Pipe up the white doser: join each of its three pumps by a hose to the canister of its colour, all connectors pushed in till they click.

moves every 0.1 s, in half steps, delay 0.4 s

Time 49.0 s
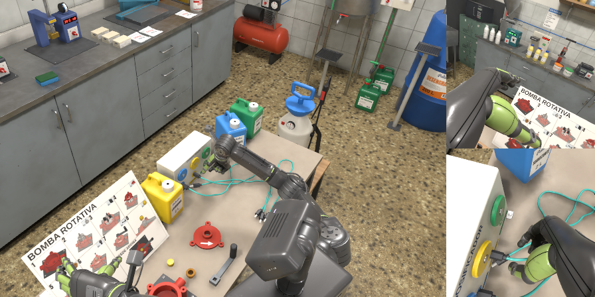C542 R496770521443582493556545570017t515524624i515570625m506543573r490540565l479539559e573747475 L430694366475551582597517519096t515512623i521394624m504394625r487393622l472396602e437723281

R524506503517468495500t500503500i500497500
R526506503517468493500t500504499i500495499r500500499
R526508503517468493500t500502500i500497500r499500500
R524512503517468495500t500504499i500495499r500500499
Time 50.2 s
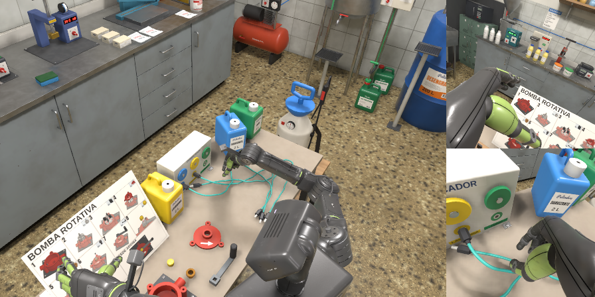C542 R512775524464593493494505600009t515529624i516563625m506543573r490540566l478539559e600748474 L430694366475551582597517519096t515512623i521394624m504394625r487393622l472396602e438723281

hold
R491516498500502500500t500502500i500498500m500500499r500500499
R481534499500506500500t500506499i500494499m500500498r500500498l500501499e483512499
R477544498501506502500t500502500i500498500m500501500r500500499l501500500e479516498
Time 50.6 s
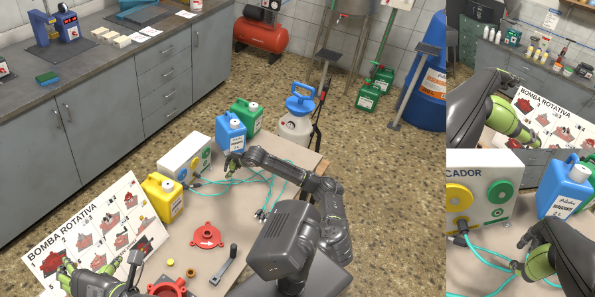C542 R514777524466594495485500599012t515528624i516566625m506543575r490540566l478539559e603748473 L430694366475551582597517519096t515512623i521394624m504394625r487393622l472396602e438723281

R477544498501504502500t500506499i500494499m500500499r500500499l501500499e480518497
R480538497t500500501i500499500m500500501r500500501l500500501
R489528497500502500500t501505499i501494499m500500499r500500499l500500499
R496514499t500497501i500503501m500500501r500500501l500500501
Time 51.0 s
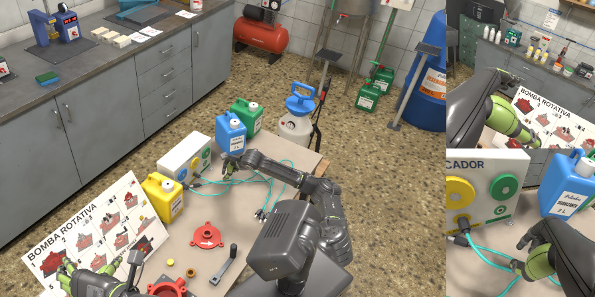C542 R511782524466594495488501599007t515531624i516562625m506543573r490540565l478539559e601750473 L430694366474551582597517519096t515512623i521394624m504394625r487393622l472396602e437723281

Ri499504501
Rt500495501
Rt500504500i500496500
hold
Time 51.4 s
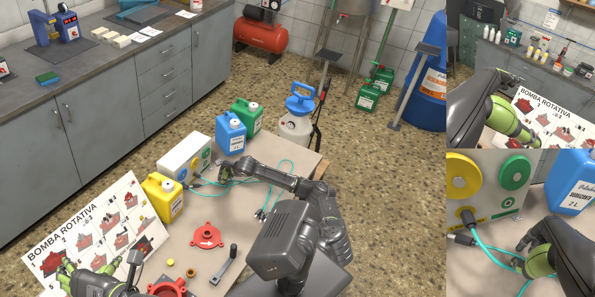C542 R508789524466594496490501599003t515533624i516560625m506543574r490540565l479539559e598753472 L430694366475551582597517519096t515512623i521394624m504394625r487393622l472396602e437723281

Ri501494500
Rt500504500i501495500
Rt500504500i501495500
Ri500495500
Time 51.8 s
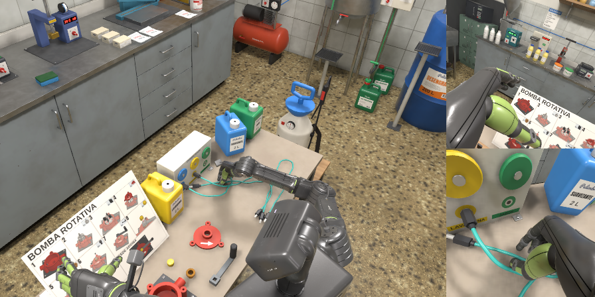C542 R507790524466594496490501599004t515533624i516561626m506543574r490540566l479539560e597753472 L430694366475551582597517519096t515512623i521394624m504394625r487393622l472396602e437723281

Rt499505500i500494499
Rt500507499i501493498
Rt500508499i501493498
Rt500506498i501494498
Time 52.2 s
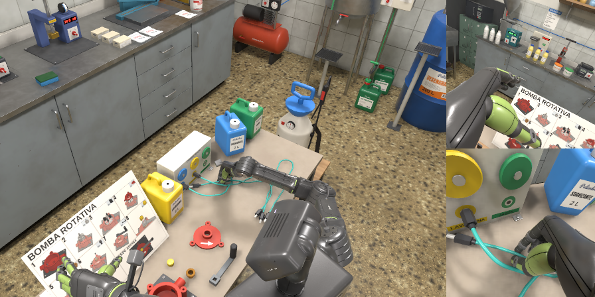C542 R507790524466594496490501599000t515536625i516555626m506543574r490540566l479539560e597753472 L430694366475551582597517519096t515512623i521394624m504394625r487393622l472396602e437723281

Rt501511496i502488496m500500498r500500498l500500499
Rt501515494i503483494m500500497r500500497l501500497
Rt501516495i503483494m500500497
Ri503483494m500500497r500500497l501501497
Rt501517494m500500497r500500497l501500497
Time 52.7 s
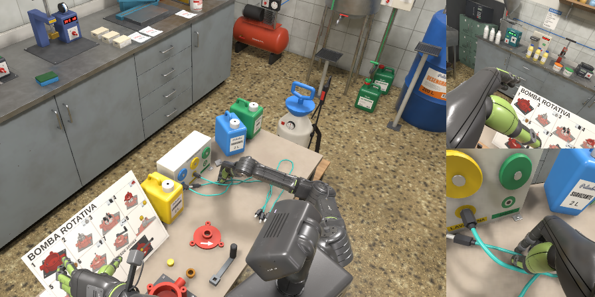C542 R507790524466594496490500599000t515538625i516555626m506543574r490540566l479539560e597753472 L430694366475551582597517519096t515512623i521394624m504394625r487393622l472396602e437723281

Rm500500497
Rm500500497r500500497l500500498
R502498501m500500497l500500498
R511490509m500500497r500501497
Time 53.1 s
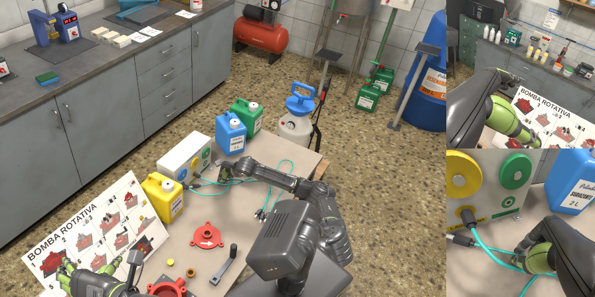C542 R507790524466594496490500599000t516537625i517553626m506543571r490540562l479539556e597753472 L430694366475551582597517519096t515512623i521394624m504394625r487393622l472396602e437723281

R524482518500496500500m500500497l500501498
R536480529500488500500m500500497
R542486536500478500500m500501498r499501498
R545490539502472499500l500501499
R545494541502472501500m500501499r500501499
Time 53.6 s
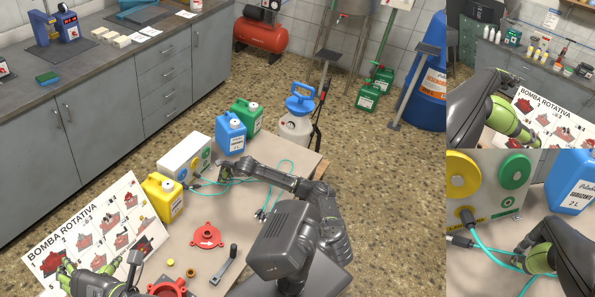C542 R508789525466594496490501599000t516537625i517553626m506544566r490540559l479539553e598753472 L430694366475551582597517519096t515512623i521394624m504394625r487393622l472396602e437723281

R545500539501474502500r500502499l500501499
R542506536500476500500
R536510531500482500500
R528510523500488500500
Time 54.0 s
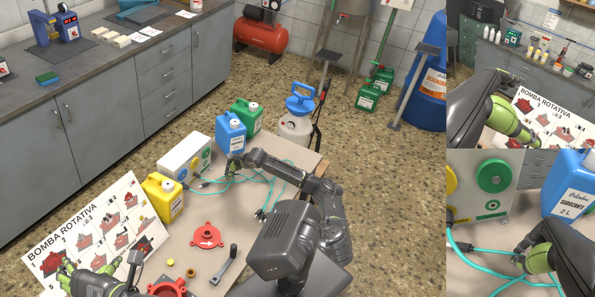C542 R517787532467594491475500597000t516537625i517553626m506544563r490541557l479541552e603750472 L430694366475551582597517519096t515512623i521394624m504394625r487393622l472396602e437723281

R515508510
R505502503502498499500
hold
hold
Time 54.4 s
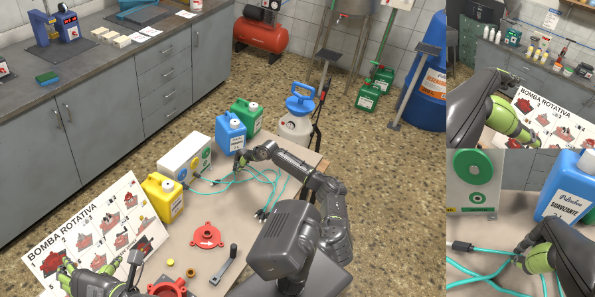C542 R525788540468594485459500591000t516537625i517553626m506545563r490543556l478542551e606748472 L430694366475551582597517519096t515512623i521394624m504394625r487393622l472396602e437723281

hold
Rt500511496i501492497m500500502r500499502l500499501
Rt500498498i499505499m500499506r500499504l501499503
Rt499490499i498516500m500497509r500498508l501498507
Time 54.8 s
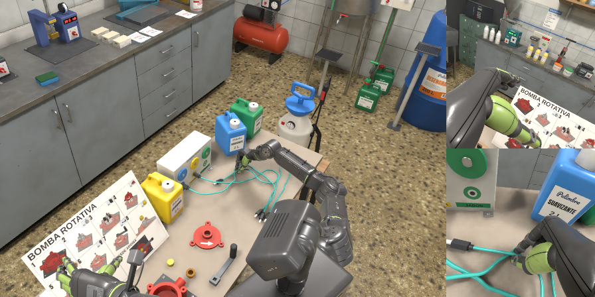C542 R527789542469594485456500590000t516537625i517553626m506545563r490543556l478542551e606748472 L430694366475551582597517519096t515512623i521394624m504394625r487393622l472396602e437723281

Rt499489499i498517499m500499508r500499505l501499505
Rt499488500i498515499m500500506l500499503
Rt499492499i499506499m500500502r500500502l500500502
Ri500501500m500501502
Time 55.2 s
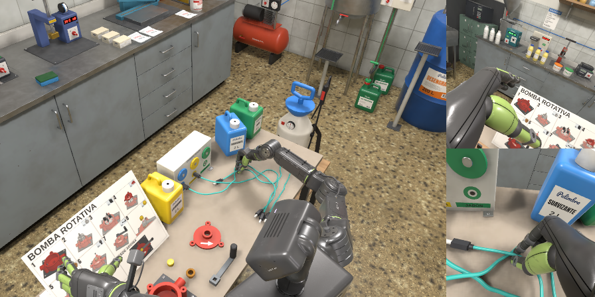C542 R527789542469594485456500590000t516535625i517553626m506544565r490542558l478541552e606748472 L430694366475551582597517519096t515512623i521394624m504394625r487393622l472396602e437723281

R502494499t499498500r500500502
R504478501t500505500i501498500m500501500r500499502l500500501
R504460499500498500500t501511499i501494499m500500497r500500499l500500499
R484460482501492502500t501516497i501489497r500500497l501500497
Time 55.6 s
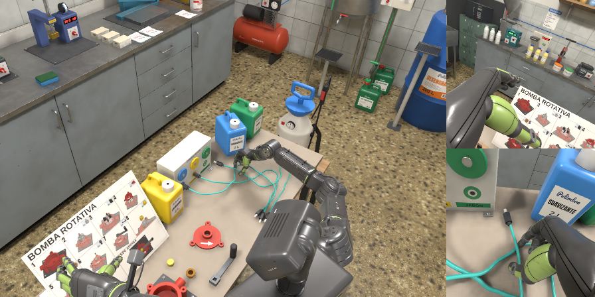C542 R527789542469594485456500590019t515523624i515570625m506543574r490541563l479539557e606748472 L430694366475551582597517519096t515512623i521394624m504394625r487393622l472396602e437723281

R460468464501486504500i501490498m500500497e497490503
R445478456501484504500t500509498m500500497r500500497
R446484457501484504500t500503500i500497500m500500497r500500497l500501498
R453490462499486504500t500501501i500499500m500500497l500501498
